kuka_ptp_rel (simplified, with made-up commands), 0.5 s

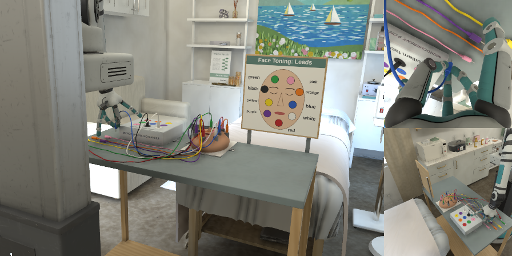R joints -33 57 97 -36 23 4, 567 262 69, 23 -12 -96, 47 88 0, 8, tips 0 -11 146, 95 -31 142, 8 10 146, -7 9 146, -102 -33 138. Torso joints 877. Base. Camera -589 -612 430, 88 40 -25, 42 -91 3

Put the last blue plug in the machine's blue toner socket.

PTP_REL {A1 1.22, A2 -10.68, A3 2.22, A4 11.43, A5 9.48, A6 -4.48}
GRIP(0.0)
SET_index({index_x -3.5, index_y 0.7, index_z 1.4})
SET_middle({middle_x -0.9, middle_y -1.8, middle_z -1.8})
SET_ring({ring_x 1.6, ring_y -0.4, ring_z -1.2})
SET_little({little_x 7.1, little_y 1.9, little_z 4.3})
